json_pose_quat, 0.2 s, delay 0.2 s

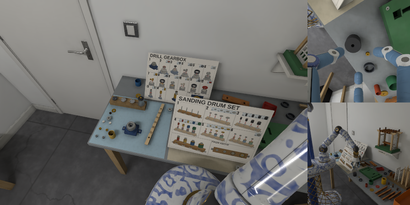R 338 -368 120, 0 -1 -100, 53 -85 1, 62, tips 0 -39 147, 34 19 147, -34 19 147. Base. Camera 14 167 780, 61 13 -78, 20 -98 0
{"arm": {"position": [0.338, -0.368, 0.120], "rotation": [0.006, 0.961, 0.277, 0.001], "gripper": 0.062, "thumb": [0.000, -0.039, 0.147], "index": [0.034, 0.019, 0.147], "middle": [-0.034, 0.019, 0.147]}, "base": [0.000, 0.000, 0.000]}

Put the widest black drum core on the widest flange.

{"arm": {"position": [0.324, -0.363, 0.116], "rotation": [0.001, 0.964, 0.265, -0.003], "thumb": [0.000, -0.038, 0.146]}}
